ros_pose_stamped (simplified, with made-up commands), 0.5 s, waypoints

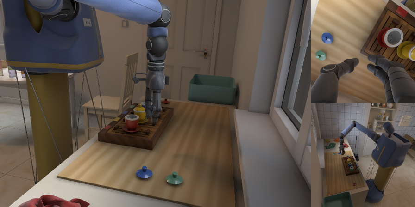R 611 -485 152, -1 1 -100, -35 94 1, 22, tips 0 -23 177, 15 22 178, -15 22 178. Base. Camera 760 -1348 475, -16 94 -30, 98 18 4
pose: {position: {x: 0.6108, y: -0.4852, z: 0.1521}, orientation: {x: 0.178, y: -0.984, z: -0.007, w: 0.003}}
gripper: {position: 0.0223}
thumb: {thumb_x: 0.0000, thumb_y: -0.0231, thumb_z: 0.1768}
index: {index_x: 0.0152, index_y: 0.0216, index_z: 0.1781}
middle: {middle_x: -0.0152, middle_y: 0.0218, middle_z: 0.1784}
base: {forward: 0.0000, left: 0.0000, turn_left: 0.000}

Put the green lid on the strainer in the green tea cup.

pose: {position: {x: 0.7074, y: -0.6556, z: 0.1075}, orientation: {x: 0.178, y: -0.984, z: 0.002, w: -0.001}}
gripper: {position: 0.0224}
thumb: {thumb_x: 0.0000, thumb_y: -0.0239, thumb_z: 0.1767}
index: {index_x: 0.0152, index_y: 0.0219, index_z: 0.1780}
middle: {middle_x: -0.0152, middle_y: 0.0227, middle_z: 0.1784}
base: {forward: -0.0001, left: -0.0001, turn_left: 0.000}
